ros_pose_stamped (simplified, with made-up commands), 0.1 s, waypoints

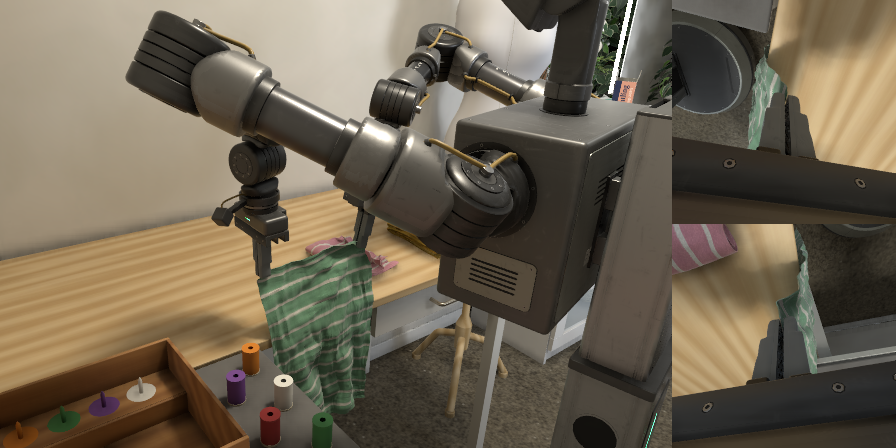R 403 14 914, 5 21 -98, -98 21 -1, 3. L 451 240 914, 0 -4 -100, 98 -21 1, 2. Base. Camera -231 860 1392, 59 -71 -39, -76 -65 4
right_pose: {position: {x: 0.4029, y: 0.0139, z: 0.9139}, orientation: {x: -0.627, y: 0.772, z: 0.064, w: 0.086}}
right_gripper: {position: 0.0028}
left_pose: {position: {x: 0.4505, y: 0.2396, z: 0.9144}, orientation: {x: 0.777, y: 0.629, z: -0.012, w: 0.014}}
left_gripper: {position: 0.0018}
base: {forward: 0.0000, left: 0.0000, turn_left: 0.000}

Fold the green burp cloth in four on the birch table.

right_pose: {position: {x: 0.4318, y: 0.0075, z: 0.8898}, orientation: {x: -0.627, y: 0.770, z: 0.037, w: 0.108}}
right_gripper: {position: 0.0053}
left_pose: {position: {x: 0.4794, y: 0.2334, z: 0.8906}, orientation: {x: 0.777, y: 0.628, z: 0.013, w: 0.039}}
left_gripper: {position: 0.0000}
base: {forward: -0.0001, left: 0.0000, turn_left: 0.000}
